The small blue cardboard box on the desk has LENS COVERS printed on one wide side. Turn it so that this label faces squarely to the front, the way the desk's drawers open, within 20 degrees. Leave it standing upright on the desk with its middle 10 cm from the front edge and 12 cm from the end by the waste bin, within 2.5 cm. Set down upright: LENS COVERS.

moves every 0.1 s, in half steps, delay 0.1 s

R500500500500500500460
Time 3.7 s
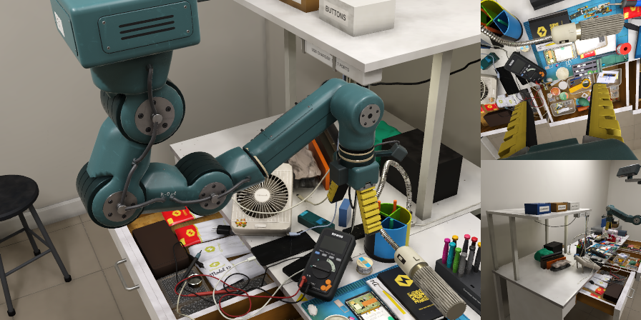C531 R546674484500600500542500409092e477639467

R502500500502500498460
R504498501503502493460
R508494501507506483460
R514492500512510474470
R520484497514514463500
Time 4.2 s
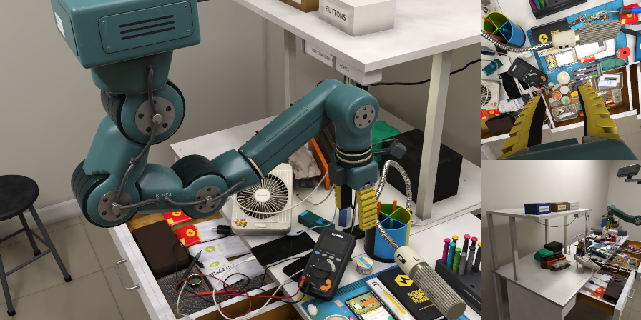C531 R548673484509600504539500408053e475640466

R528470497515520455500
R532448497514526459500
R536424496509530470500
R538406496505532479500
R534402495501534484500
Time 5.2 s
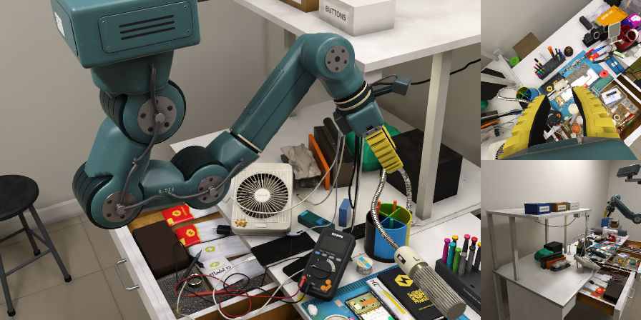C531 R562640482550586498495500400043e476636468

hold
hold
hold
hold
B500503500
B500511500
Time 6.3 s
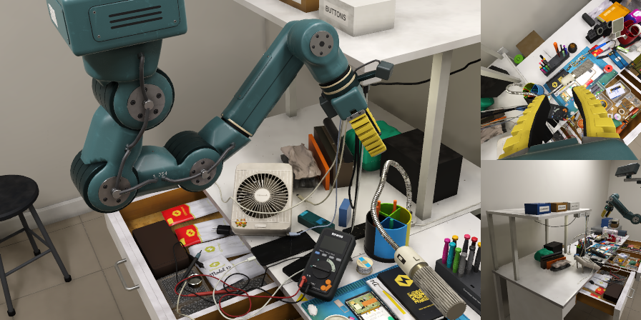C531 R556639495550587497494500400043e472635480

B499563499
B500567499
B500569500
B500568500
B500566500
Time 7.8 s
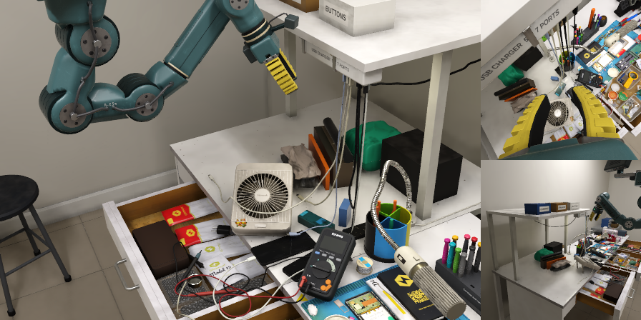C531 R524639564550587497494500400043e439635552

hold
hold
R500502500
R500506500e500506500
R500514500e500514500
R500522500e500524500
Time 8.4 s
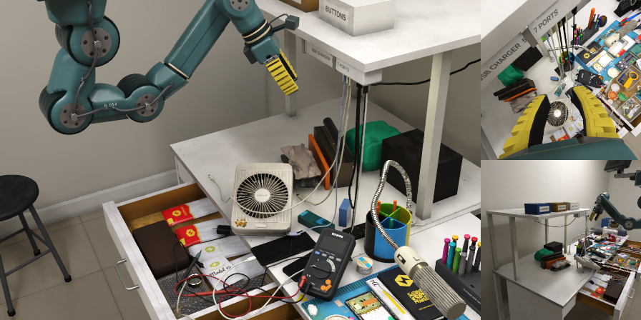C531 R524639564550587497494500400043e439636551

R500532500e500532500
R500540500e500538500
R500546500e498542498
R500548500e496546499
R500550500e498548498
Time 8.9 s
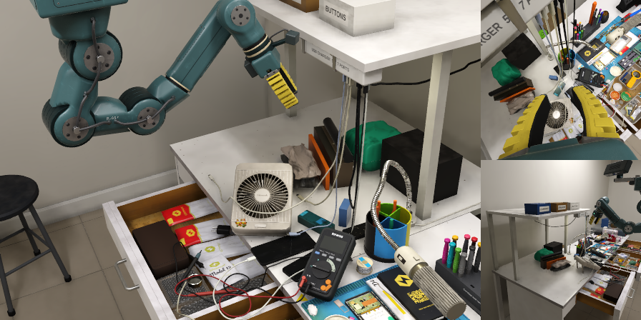C531 R524648564550587497494500400043e439645551

R500548500e500548500
R500544500e500546500
R500542500e500542500
R500542500e500542500
R500542500e500542500
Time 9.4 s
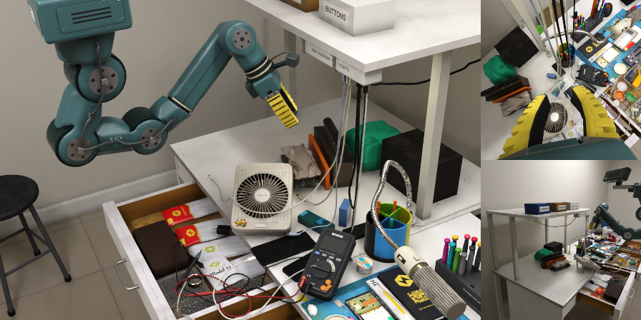C531 R524661564550587497494500400043e438657551

R500542500e500542500
R500540500e500540500
R500540500e500540500
R500538500e500540500
R500538500e500540500
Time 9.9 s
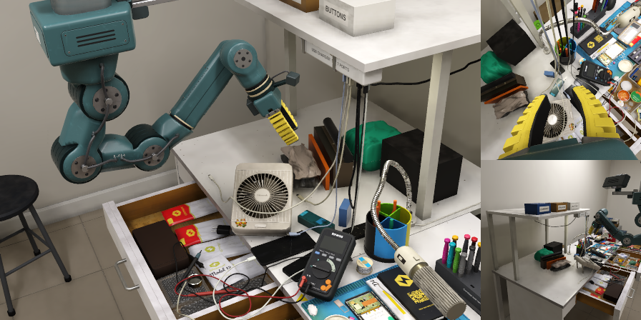C531 R524672564550587497494500400043e438668551

R500538500e500538500
R500540500e500538500
R500540500e500538500
R500538500e500538500
R500536500e500538500
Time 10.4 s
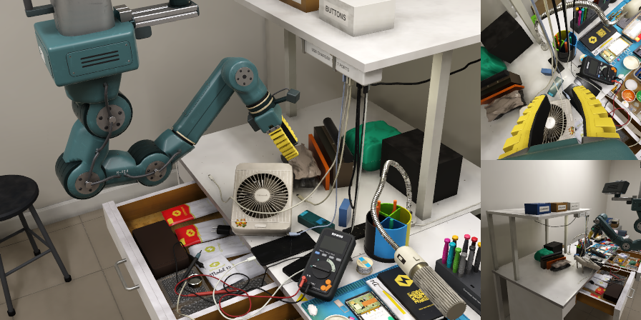C531 R524683564550587497494500400043e438678551

R500536500e500538500
R500536500e500536500
R500536500e500534500
R500534500e500534500
R500534500e500534500
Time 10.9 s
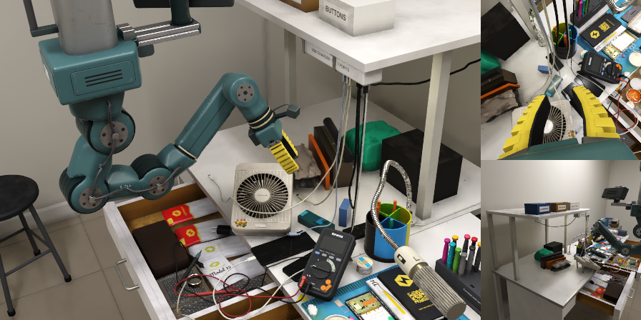C531 R524692564550587497494500400043e438688551

R500534500e500534500
R500532500e500534500
R500534500e500534500
R500532500e500534500
R500534500e500534500
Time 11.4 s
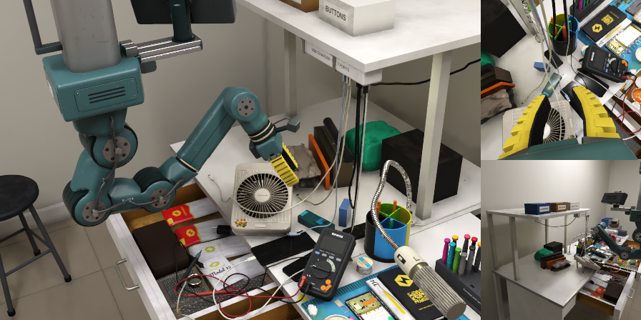C531 R524701564550587497494500400043e438697551

R500532500e500532500
R500530500e500530500
R500528500e502530502
R500522500e505528503
R500512500e505518503
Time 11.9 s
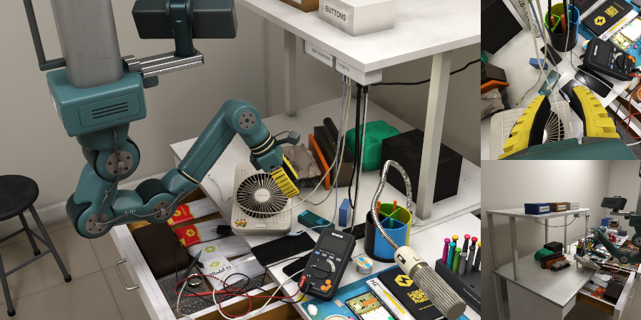C531 R524710564550587497494500400043e439706551

hold
hold
hold
Re500502500
hold
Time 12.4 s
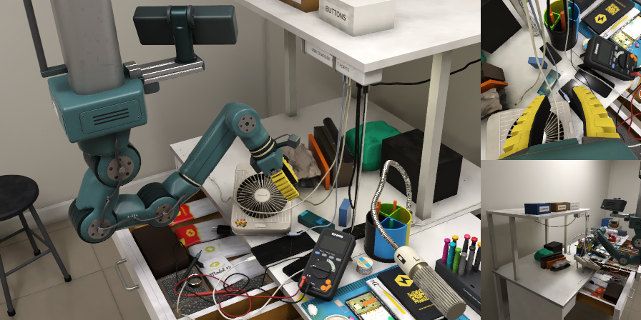C531 R524711564550587497494500400043e439708551

R500500502500502500500
R501498508500508498500
R503498520499516494500e507506515
R510494537498528490500
R521492551498540490500
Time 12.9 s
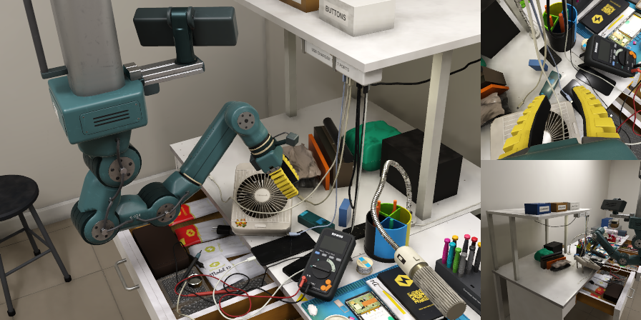C531 R524711567552585492485500401043e440709553

R537494567496550490500
R551500575497556492500
R559506575500558498500
R562514567505558503500
R558524553510556509500
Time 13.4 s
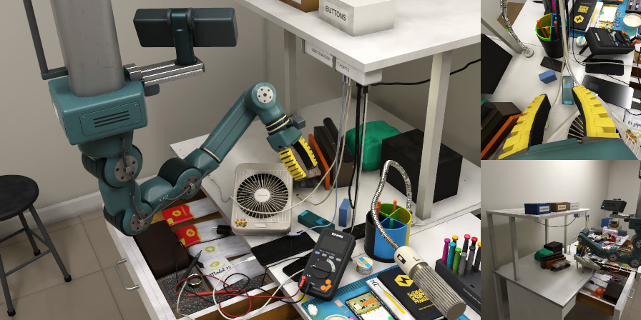C531 R536711585545583466441499420043e453702570

R552534542514556512500
R546544531520558513500
R540550524527558514500
R535552514533558513500
R532550507536558510500
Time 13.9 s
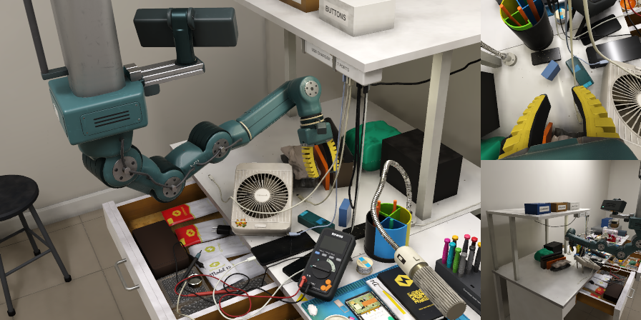C531 R548721594515592463408499461043e473684583

R532548499536560506500
R533544490535560502500
R536534482534560498500
R538522475532558497500
R540508471524552496500
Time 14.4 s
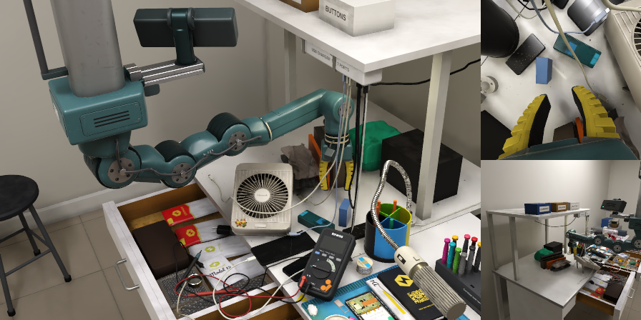C531 R557731592498599489401500516043e485676578

R536498470515544495500
R525492478510530496500
R513492484504516497500
R507494493502506498500
hold
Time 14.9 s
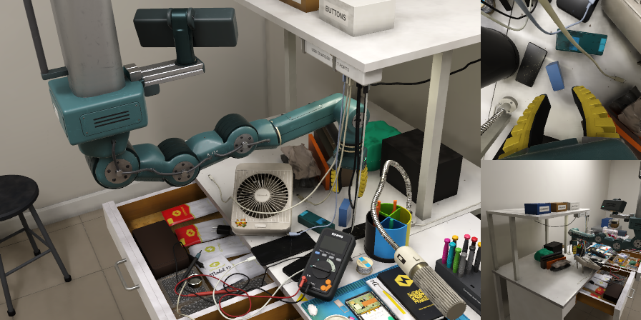C531 R563730586500600500410500544043e490674571

R500502500500500500500
hold
hold
R497506496
R494514491
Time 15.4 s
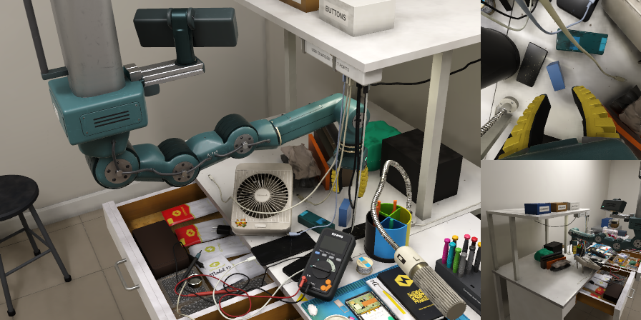C531 R564730586500600500410500544043e490674571

R491530483
R491540481500498500500
R489542482
R491536485
R494528491
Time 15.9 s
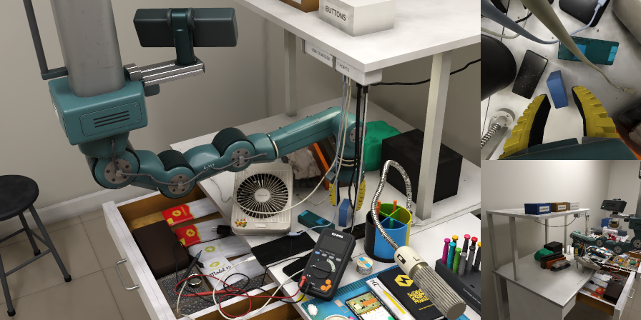C531 R561739582500600500410500543043e488682568

R497518494
R499508496
hold
hold
R500500500500500500474
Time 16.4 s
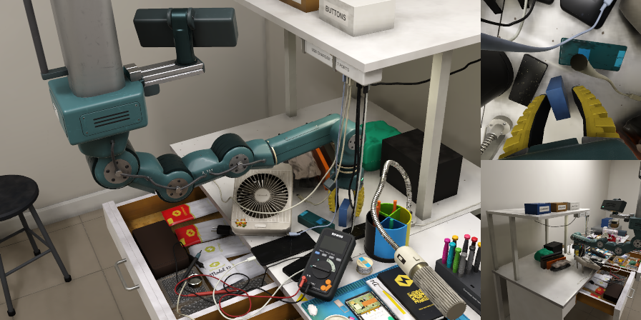C531 R561742581500600500410500543043e487685567

hold
hold
hold
hold
hold
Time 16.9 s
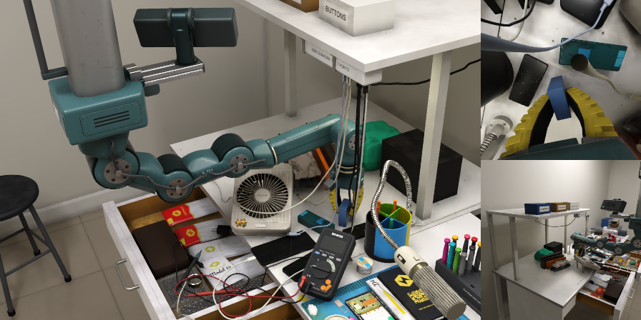C531 R561742581500600500410500543021e487685567

R500498500500500500497
R500490502500500500497
R505478503500500500497
R513462506
R520454509
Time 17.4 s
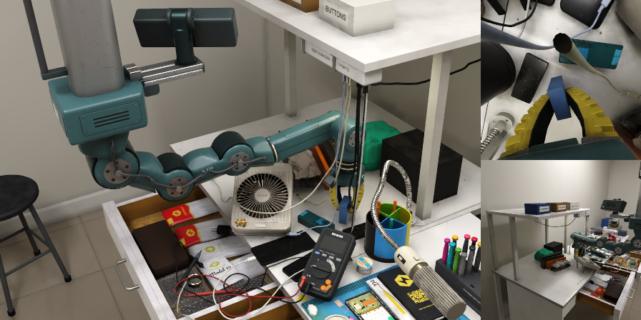C531 R561739581500600500410500543020e487684568

R520460509
R515474508
R507488503
hold
hold
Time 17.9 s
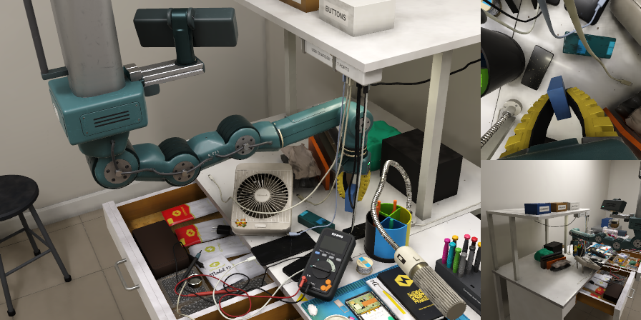C531 R565732583500600500410500543020e491674569

hold
R495500507500494500500
R488500514500484500500
R476498528500470500500
R468492540500458500500
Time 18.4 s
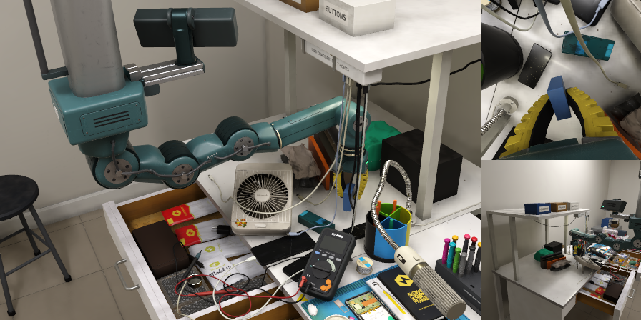C531 R563732585500600500407500536020e490675570

R462482551500444500500
R457474558500434500500
R460466561500428500500
R463460561500428500500
R468454562500428502500
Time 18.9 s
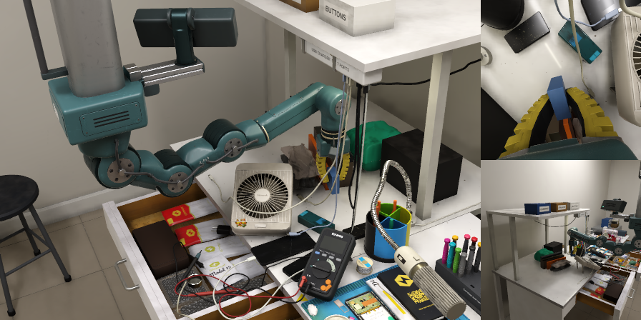C531 R553725599501600500402501480020e483679576

R470452562500428502500
R470456564500428500500
R468460566500428500500
R467470568500428500500
R465476573500428500500
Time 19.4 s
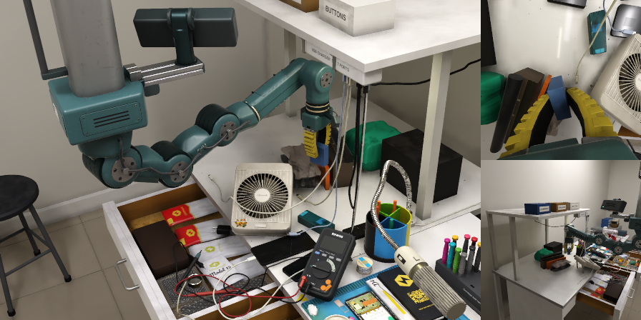C531 R545714616500600500436500423020e479672584

R461486573500428502500
R460492574500430502500
R456500574500430500500
R452504575502430500500
R445508572502430500500
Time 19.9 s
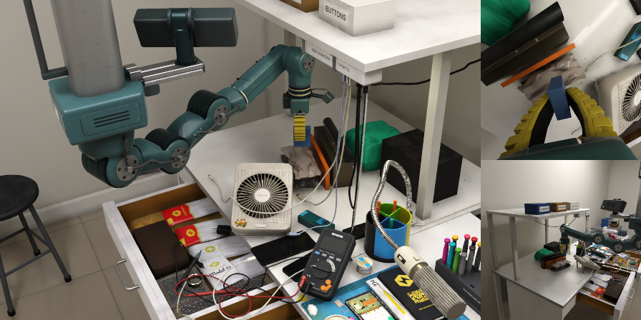C531 R534711636500600500496500400020e473667594

R440510569502430500500
R434512566500430500500
R429512562500430500500
R425514559502430500500
R420516556502432500500
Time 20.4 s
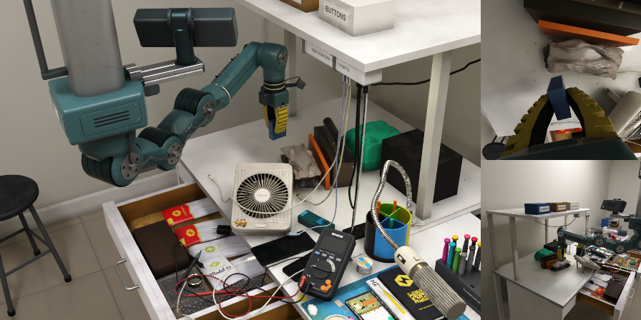C531 R516714654500600500557500418020e464668602

R417518552500432500500
R417516552500432500500
R415520551500434500500
R413522549500434500500
R413526549500434500500
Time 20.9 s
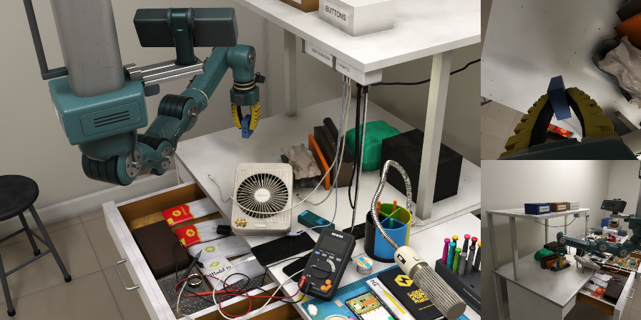C531 R497718667500600500592500462020e452674608

R413528549500434500500
R415534549500434500500
R416540546500436502500
R428550540500446502500
R444558532502458500500
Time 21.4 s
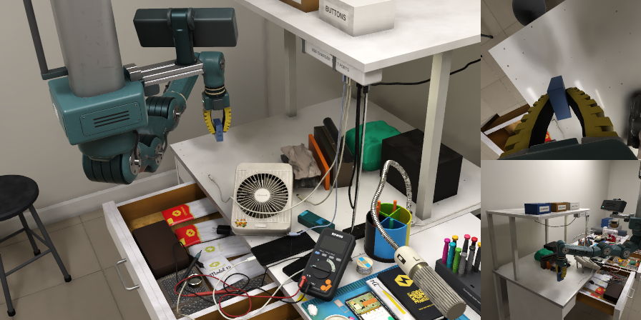C531 R471728681500600500596500527020e440676613

R468558517502474500500
R487552506
R498536502
R500524502
hold
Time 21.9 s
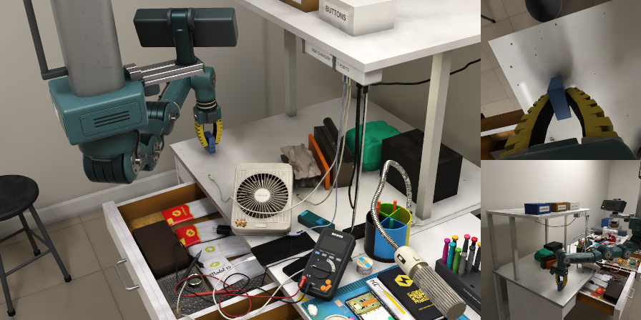C531 R465741684500600500591500542020e436681615

R500502500500500500500
hold
hold
R500500500500498500523
hold
R502500500500500500500
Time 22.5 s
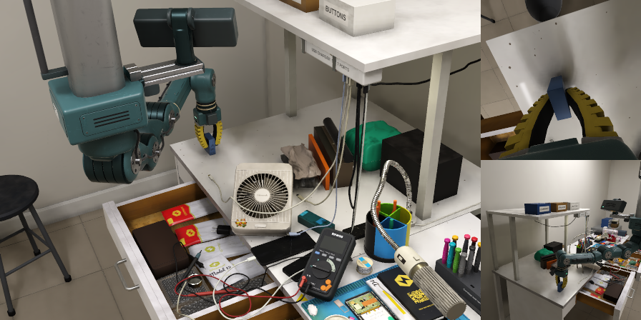C531 R465742684500600500591500542021e436681615

hold
R500500500
hold
R500494500
R500482500
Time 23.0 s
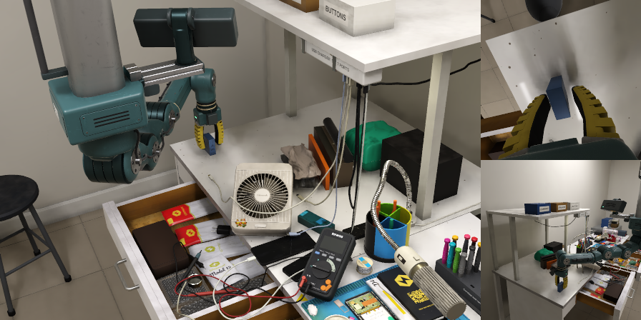C531 R465742684500600500591500542043e436681615

R500462500
R500442500
R500428500500500500540
R500422500500500500540
R500432500500500500540
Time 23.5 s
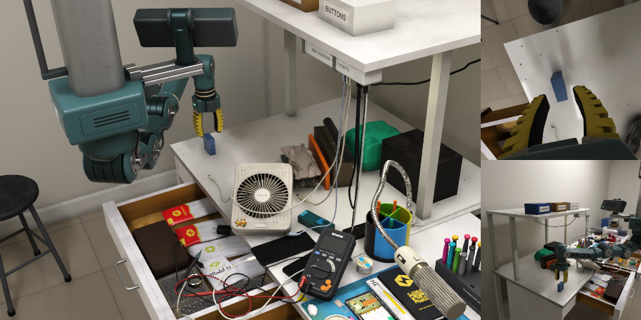C531 R465728684500600501591500542052e436677615

R500452500498500500534
R500476498498500500500
R500490500
hold
hold
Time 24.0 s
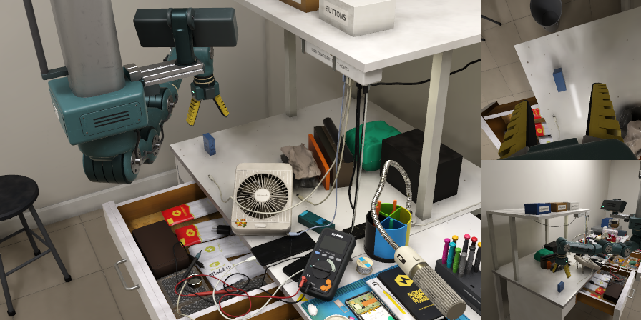C531 R465720684500600500591500542092e436670615

hold
hold
hold
hold
hold
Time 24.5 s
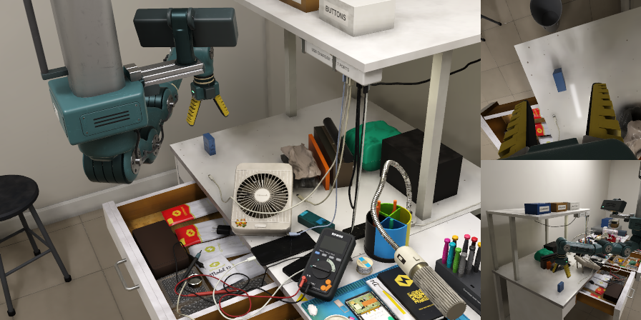C531 R465719684500600500591500542092e436670615

hold
hold
hold
hold
hold
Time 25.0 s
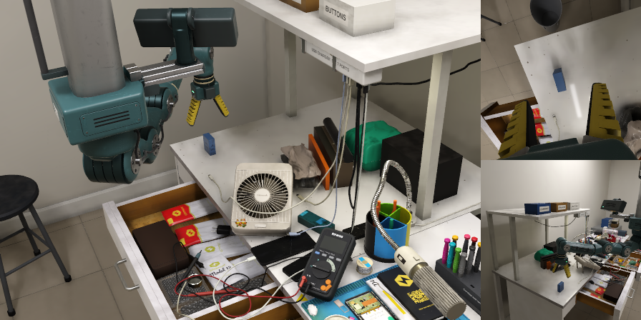C531 R465719684500600500591500542092e436670615

done
